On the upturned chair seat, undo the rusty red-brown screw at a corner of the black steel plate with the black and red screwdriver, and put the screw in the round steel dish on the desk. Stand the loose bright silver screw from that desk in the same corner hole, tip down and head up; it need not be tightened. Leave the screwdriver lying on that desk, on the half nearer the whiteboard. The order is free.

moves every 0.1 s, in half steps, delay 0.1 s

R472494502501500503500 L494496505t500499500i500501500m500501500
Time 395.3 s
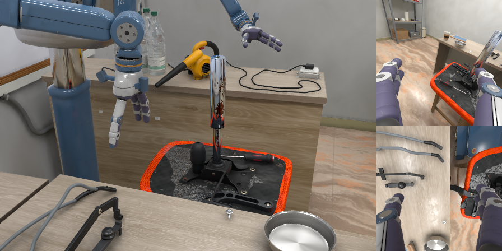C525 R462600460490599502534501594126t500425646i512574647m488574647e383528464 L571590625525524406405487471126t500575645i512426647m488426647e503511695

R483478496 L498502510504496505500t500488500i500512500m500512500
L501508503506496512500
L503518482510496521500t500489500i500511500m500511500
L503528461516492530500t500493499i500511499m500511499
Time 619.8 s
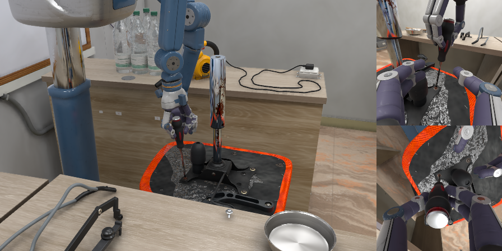C525 R490635529510599502571491570025t500476645i512518646m488518646e481496536 L491644552507513401400500493050t500534645i512467647m488467647e499556610

R491508503503510499500t500517494i500486495m500487495
R488506504t500518493i500485494m500486495
Rt500521492i500483493m500484494
Rt500524490i500481492m500482493
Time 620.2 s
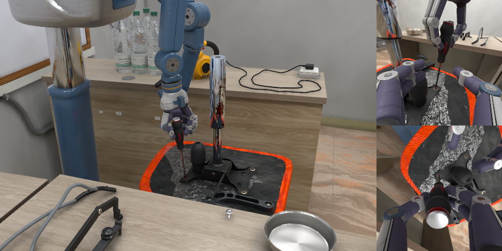C525 R490636529510599503577490563025t500476645i512518646m488518646e481496535 L491643552507513401400500493050t500534645i512467647m488467647e499556610

R491506503500494500500t500525490
R491506503498476499500
R489506502496452499500t500524490m500481493
R489506502492420497500
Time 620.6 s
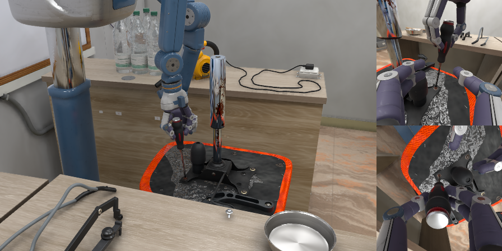C525 R490636529510599503570491571025t500476645i512518646m488518646e481496536 L491644552507513401400500493050t500534645i512467647m488467647e499556610

R489506502491396496500
R488508504491384496500
R488508504490384498500
R491506503488382496500
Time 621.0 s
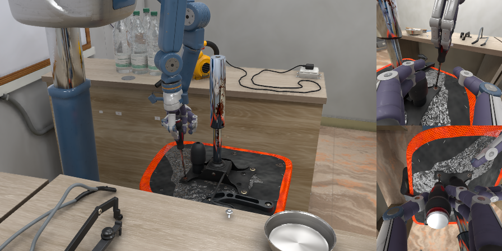C525 R490636529510599503517495598025t500476645i512518646m488518646e481496535 L491644552507513401400500493050t500534645i512467647m488467647e499556610

R491506503488380496500
R491508503488380496500
R489508502490382498500
R489506502490384498500
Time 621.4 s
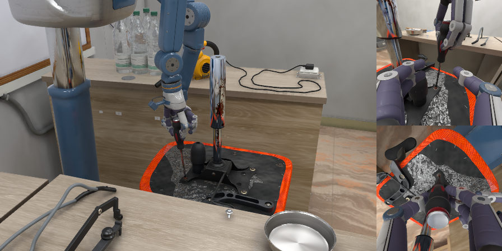C525 R490636529510599502431505573025t500476645i512518646m488518646e481496536 L491643552507513401400500493050t500534645i512467647m488467647e499556610

R491506503491384496500
R491508503489384495500
R489508502488382496500
R488508504488380496500
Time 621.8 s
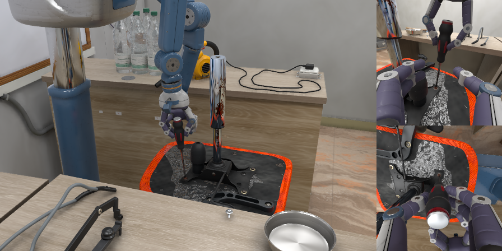C525 R490636529510599502401510501025t500476645i512518646m488518646e481496536 L491644552507513401400500493050t500534645i512467647m488467647e499556610

R491506503490380498500
R491506503490384498500
R492508502491384496500
R489508502491384496500
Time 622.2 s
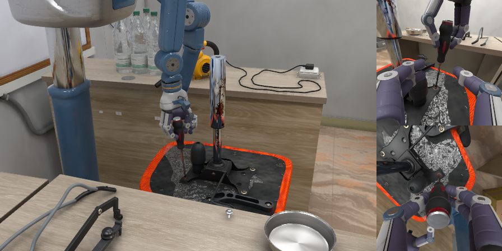C525 R490636529510599502433508426025t500476645i512518646m488518646e481496536 L491644552507513401400500493050t500534645i512467647m488467647e499556610

R489508502488384496500
R488508504488382496500
R489506505490380498500
R491506503490382498500
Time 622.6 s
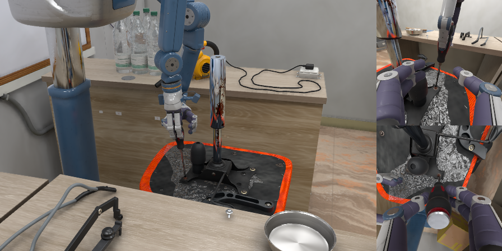C525 R490636529510599502508502400025t500476645i512518646m488518646e481496536 L491643552507513401400500493050t500534645i512467647m488467647e499556610

R492508502491382496500
R489508502491384496500
R489508502491384496500
R488506504488382496500
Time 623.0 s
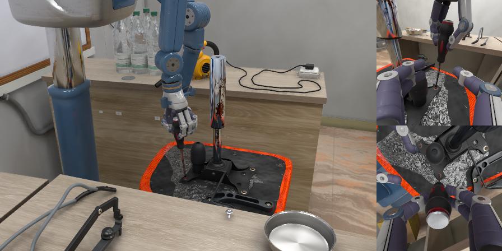C525 R490636529510599503578494437025t500476645i512518646m488518646e481496536 L491643552507513401400500493050t500534645i512467647m488467647e499556610

R489508505488384496500
R489508505492408497500
R489506502496434499500
R489508502498464499500
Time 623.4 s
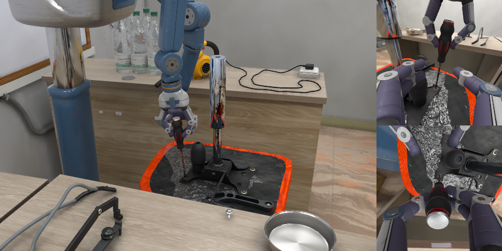C525 R490636529510599502599490498025t500476645i512518646m488518646e481496536 L491643552507513401400500493050t500534645i512467647m488467647e499556610

hold
hold
hold
R489500502502506501500
